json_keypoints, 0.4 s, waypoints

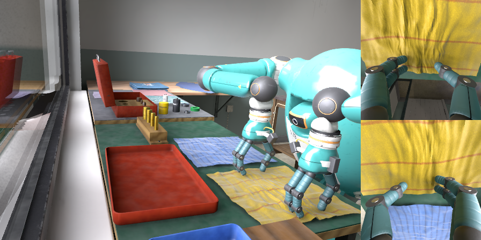R 390 71 23, 1 0 -100, 100 -1 1, 56, tips 0 -37 146, 12 36 146, -12 36 147. L 385 286 23, 2 0 -100, -100 1 -2, 55, tips 0 37 145, 12 -36 147, -12 -36 146. Base. Camera 865 696 349, -35 -90 -25, -94 34 6
{"right": {"points": [388.3, 71.1, 142.5, 351.9, 71.5, 22.1, 427.8, 70.5, 23.0], "thumb": [0.0, -37.1, 145.5], "index": [11.5, 36.1, 146.3], "middle": [-11.5, 35.8, 146.7]}, "left": {"points": [382.5, 286.3, 143.4, 347.2, 286.4, 22.7, 422.7, 285.6, 24.2], "thumb": [0.0, 36.8, 145.2], "index": [11.5, -35.6, 146.5], "middle": [-11.5, -35.8, 146.4]}, "base": [0.0, 0.0, 0.000]}

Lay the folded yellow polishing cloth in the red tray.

{"right": {"points": [388.3, 71.1, 136.6, 351.9, 71.5, 16.1, 427.8, 70.5, 17.1], "thumb": [0.0, -36.6, 145.9], "index": [11.5, 35.4, 146.9], "middle": [-11.5, 36.0, 146.6]}, "left": {"points": [382.4, 286.3, 137.1, 347.1, 286.4, 16.4, 422.6, 285.6, 17.9], "thumb": [0.0, 37.2, 144.9], "index": [11.5, -35.1, 146.8], "middle": [-11.5, -35.7, 146.1]}}
